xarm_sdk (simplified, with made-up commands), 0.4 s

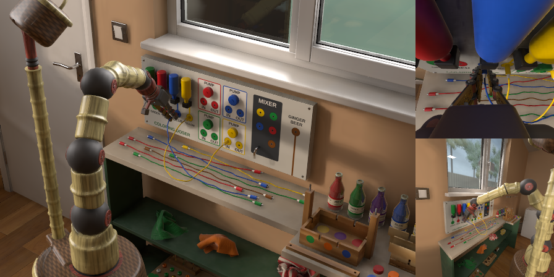R 586 426 166, 59 15 -80, 40 -91 12, 12. Base. Camera -512 -1530 1346, 47 73 -50, 84 -54 0
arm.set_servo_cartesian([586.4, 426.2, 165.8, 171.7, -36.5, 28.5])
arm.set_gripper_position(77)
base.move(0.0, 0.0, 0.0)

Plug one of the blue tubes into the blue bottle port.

arm.set_servo_cartesian([592.2, 427.5, 165.3, 172.5, -38.5, 28.2])
arm.set_gripper_position(39)
base.move(-0.2, -0.1, 0.0)
